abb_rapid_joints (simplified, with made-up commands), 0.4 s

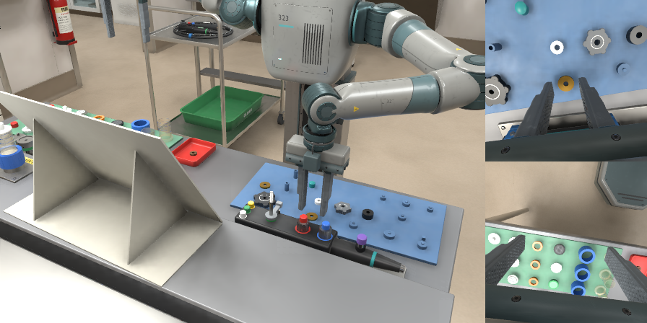R joints 23 114 -3 123 -60 95 -151, 344 -496 1131, 0 0 -100, 0 100 0, 128. L joints 88 41 -91 98 88 -87 56, 629 227 889, 0 0 -100, 2 100 0, 41. Torso joints 661. Base. Camera 1447 462 1520, -76 -39 -52, -45 89 -1
T_ROB_R: MoveAbsJ [22.6,113.7,-2.7,123.1,-60.0,94.8,-151.0], v10, fine, tool0;
T_ROB_R: g_MoveTo 128.0;
T_ROB_L: MoveAbsJ [88.2,40.6,-91.4,97.9,88.1,-87.4,55.9], v10, fine, tool0;
T_ROB_L: g_MoveTo 40.7;
Set_torso [660.7];
Set_base [0.0,0.0,0.0];

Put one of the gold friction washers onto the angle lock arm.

T_ROB_R: MoveAbsJ [22.5,113.7,-2.7,123.1,-60.0,94.8,-151.0], v10, fine, tool0;
T_ROB_L: MoveAbsJ [87.1,40.6,-91.6,97.6,87.2,-86.6,55.8], v30, fine, tool0;
Set_base [-0.1,0.1,0.0];
